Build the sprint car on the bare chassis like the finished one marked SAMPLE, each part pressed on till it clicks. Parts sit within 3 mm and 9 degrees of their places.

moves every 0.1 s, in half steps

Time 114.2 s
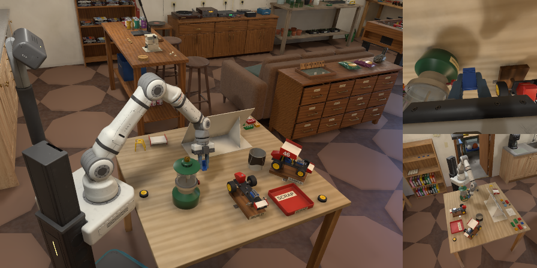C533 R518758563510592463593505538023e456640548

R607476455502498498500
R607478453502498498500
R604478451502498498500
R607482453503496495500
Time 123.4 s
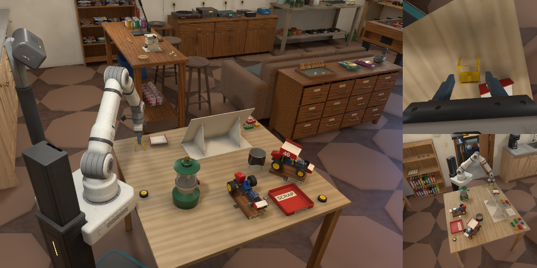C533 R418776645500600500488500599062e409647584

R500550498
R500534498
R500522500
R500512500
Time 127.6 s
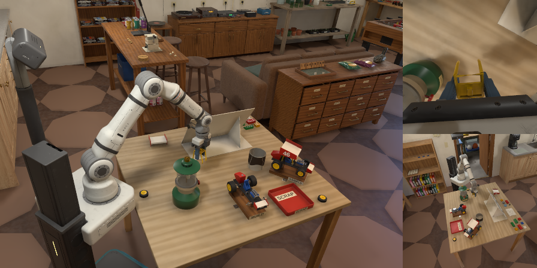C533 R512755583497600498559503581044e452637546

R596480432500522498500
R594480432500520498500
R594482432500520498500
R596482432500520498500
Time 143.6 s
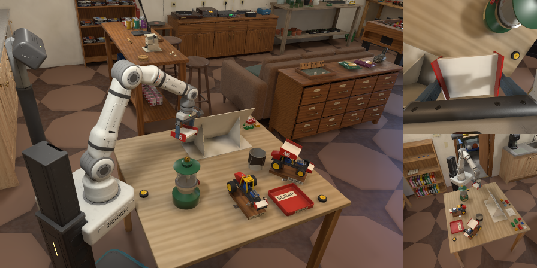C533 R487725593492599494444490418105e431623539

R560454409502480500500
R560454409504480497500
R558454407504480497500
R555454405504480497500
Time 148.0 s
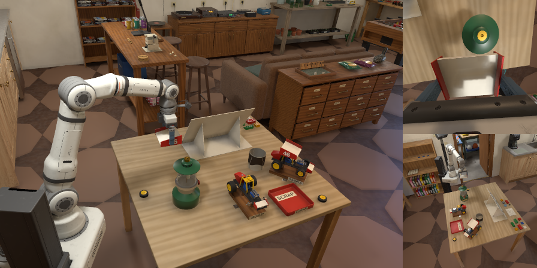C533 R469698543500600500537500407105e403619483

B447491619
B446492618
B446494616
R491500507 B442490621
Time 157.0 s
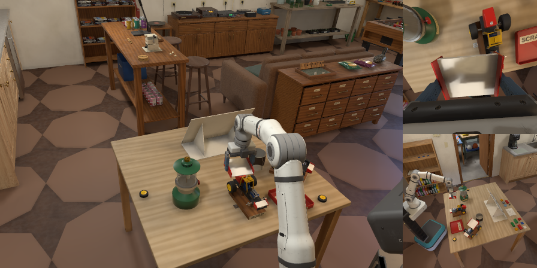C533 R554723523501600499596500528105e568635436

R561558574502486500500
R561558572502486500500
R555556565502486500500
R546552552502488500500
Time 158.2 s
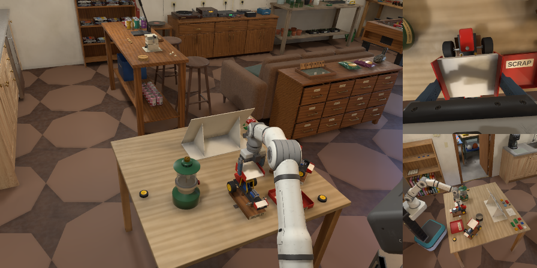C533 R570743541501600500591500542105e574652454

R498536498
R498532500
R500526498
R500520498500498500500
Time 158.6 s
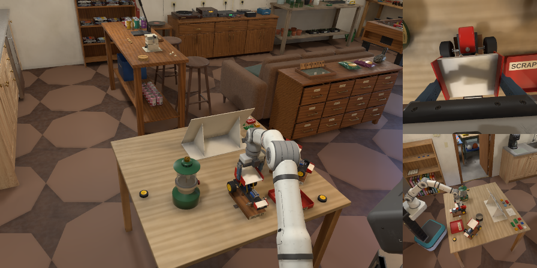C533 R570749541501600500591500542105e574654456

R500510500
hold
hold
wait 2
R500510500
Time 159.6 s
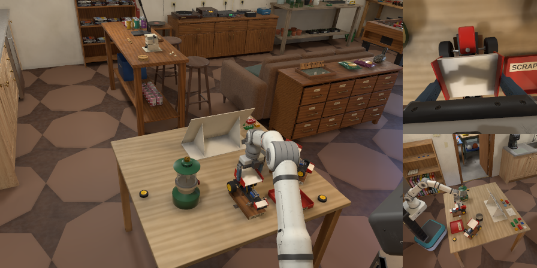C533 R570751541501600500590499543105e574655457

R500534500
R500522500
R500510500
R500506500
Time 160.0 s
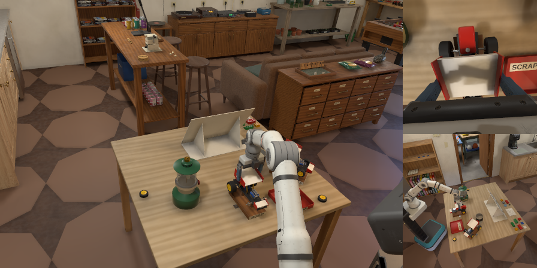C533 R570751541501600499590500543105e574655457

hold
hold
R500506500500500500510
hold
hold
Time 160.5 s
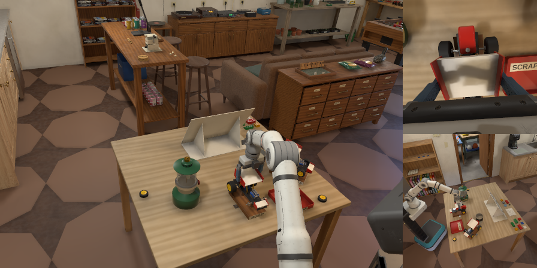C533 R570752541501600499590500543110e574655457

hold
hold
hold
hold
R500488500
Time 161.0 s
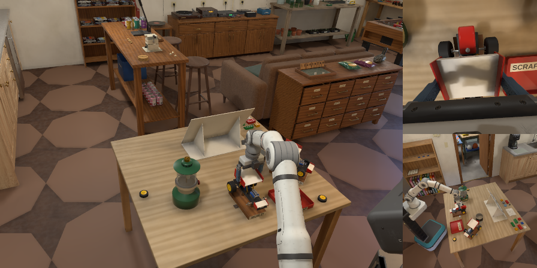C533 R570751541501600500590500543110e574655457

R500474500
R500452500500498500500
R506442499498496498500
R526446498495486495500
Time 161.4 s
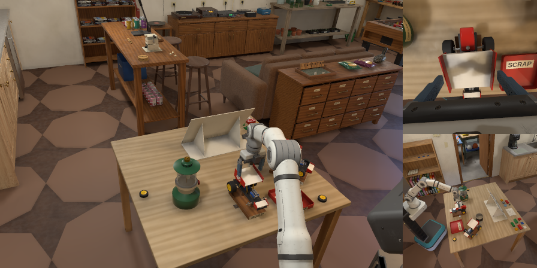C533 R570742541501600499589499545110e574652455

R550460497493474491500
R580474497488466488500
R603482498488464486500
R615500498488464486500
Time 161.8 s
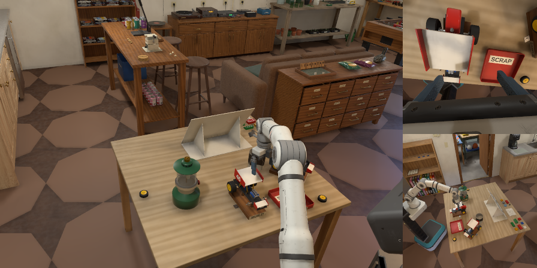C533 R588737541511599493576496565110e579652455

R617516500490466485460
R614532504492466485460
R610544509494468483460
R608550509494468483460
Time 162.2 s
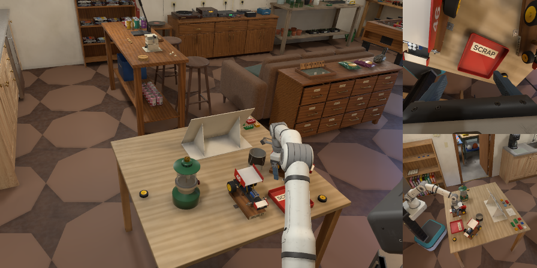C533 R611744541524597491558494581090e587657458

R604556510494468485463
R603556512494470485500
R603558514494470485500
R603558514494470485500
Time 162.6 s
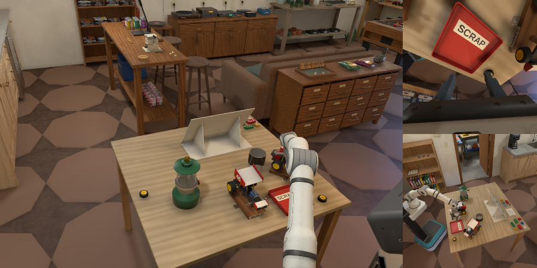C533 R632755544535593492538493592058e594665462

R603558512494468485500
R603556512494468485500
R603556512494468483500
R603556514494468483500
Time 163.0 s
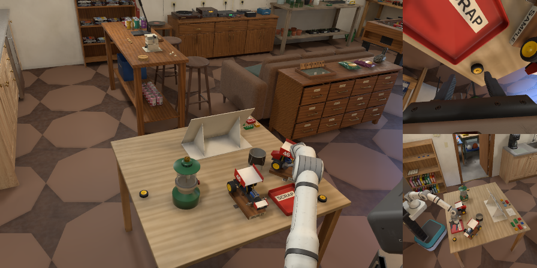C533 R653767546546589497516496599058e602676466

R601556514494470485500
R593552515496472486500
R579544515496474486500
R554532513497480490500
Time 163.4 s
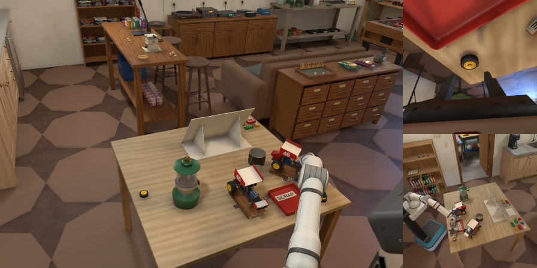C533 R671777548554584502496500600058e610687467

R534520509499488494500
hold
R504502501
hold
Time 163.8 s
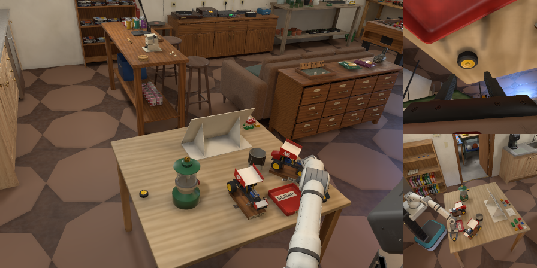C533 R674779549555583504493500600058e612691468

hold
R500510500
R498520498
R497534496
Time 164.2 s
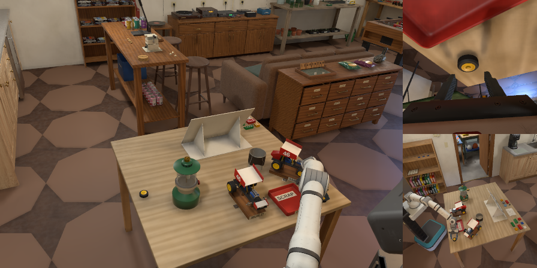C533 R674782549555583504493500600058e612692468

R500538498500498498500
R500534498
R500524500500500500500
R500510500
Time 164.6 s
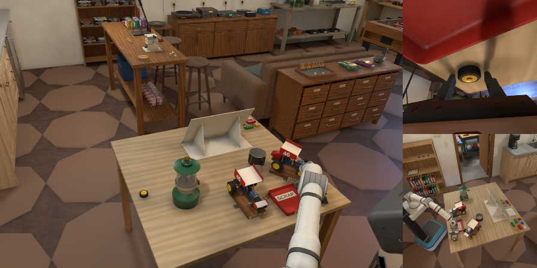C533 R674788549556583505492500600058e613696469

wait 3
R500500500500500500460
R500500500500500500460
R500500500500500500460
R498500500500500500460
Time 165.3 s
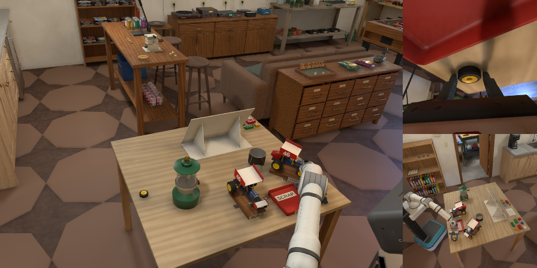C533 R674788549556583505492500600047e613696469

R498500500500500500460
R500500500500500500490
R500500500500500500490
R500500500500500500490
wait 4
R500488500
R498476500498500502500
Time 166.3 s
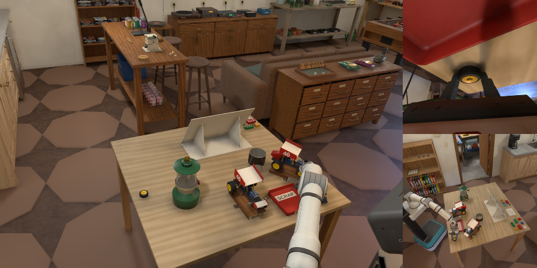C533 R674788549556583505492500600044e613696469

R490458497495500509500
R475450495492500515500
R448450491487498524500
R423456486484498532500
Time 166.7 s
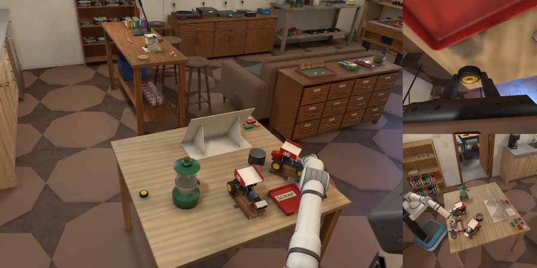C533 R669779548547588500491504600044e612690468

R409464486483498537500
R407472487485498538500
R412482490487496538500
R418486489487496538500
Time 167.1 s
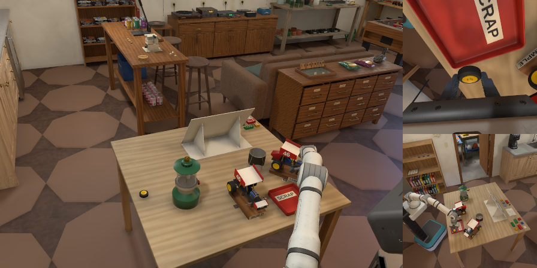C533 R651773545523597492487512599044e609685467

R421492487487496538500
R427498484489496540500
R431500483489494540500
R437500481489494540500
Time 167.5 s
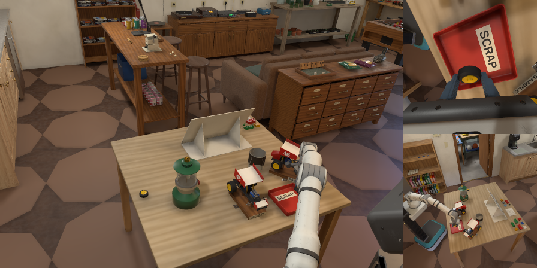C533 R636771543497599484480515597044e609686468

R439500480491496540500
R440500478491496540500
R442502478491494540500
R445504479491494540500
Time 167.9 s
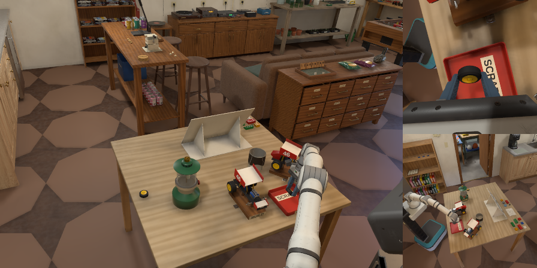C533 R623772539471593478473514595044e610689468

R445502481491494540500
R447500481493494539500
R447502481493494539500
R449502481495494539500
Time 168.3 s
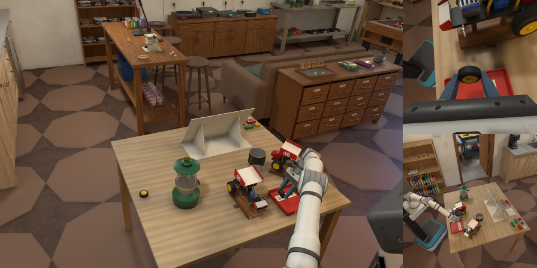C533 R613772535451583473466511593044e612695469

R449502483495494539500
R451500483495494539500
R457500482495494535500
R464498485496494531500
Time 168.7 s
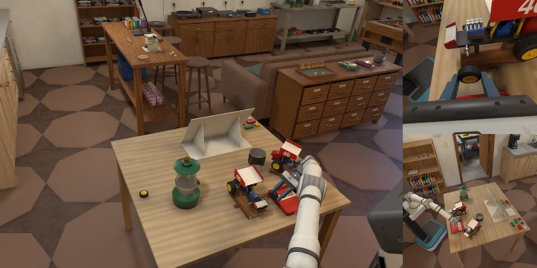C533 R602772531430563467459503591044e613701469

R470498488499496518500
R478498489499498508500
R487498492
hold
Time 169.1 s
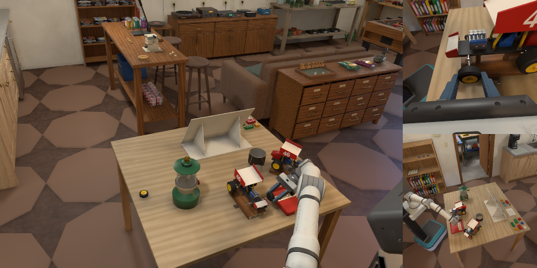C533 R597772529425557465457500590044e612701470

hold
hold
R494502497
R487504494498500500500
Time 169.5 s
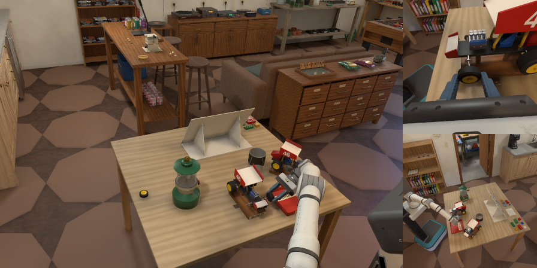C533 R596772529425557465457500590044e612700470

R482502490
R482502490
R485500492
R485498494
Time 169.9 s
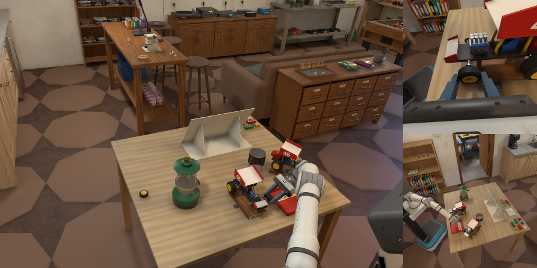C533 R593773527425556465457500590044e610697470

R485500494
R487500494
R494500497
hold
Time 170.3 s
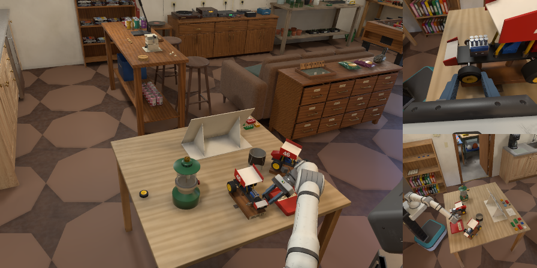C533 R592773526425556465458500591044e609695470

hold
R487502494
R481504491
R474506487498500502500
R468508484
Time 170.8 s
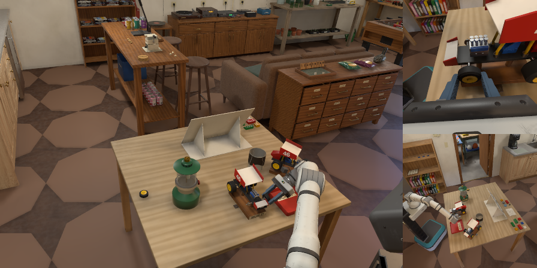C533 R591773526425557466458500591044e609693469

R466508485
R468508486
R481506491
R492504497500498500500
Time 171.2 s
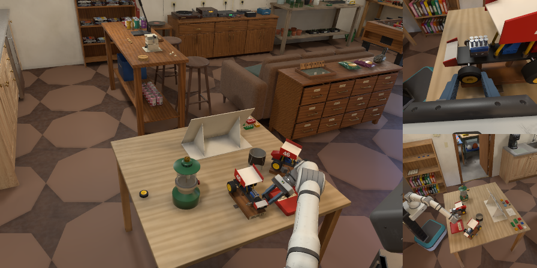C533 R591773526425556465458500591044e609693469

R498502500
R502500502
R504500501
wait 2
R502500502500500500511
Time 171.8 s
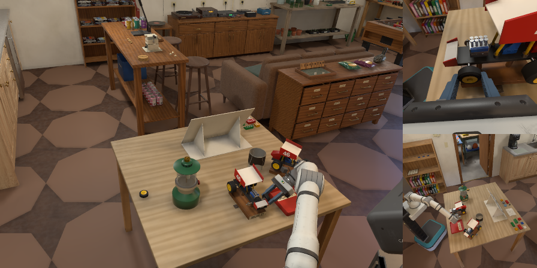C533 R591773526425556465458500591044e609694469

R500500500
hold
hold
hold
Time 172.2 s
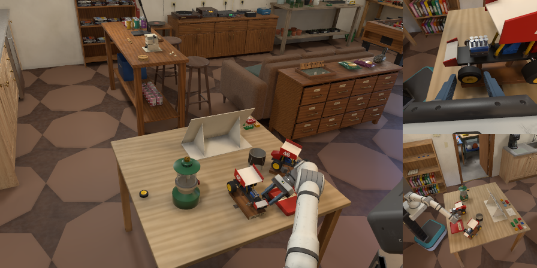C533 R591773526425556465458500591055e609694469

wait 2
R509494505
R519486509500500500503
R532474516504498497500
R536464523509496495500
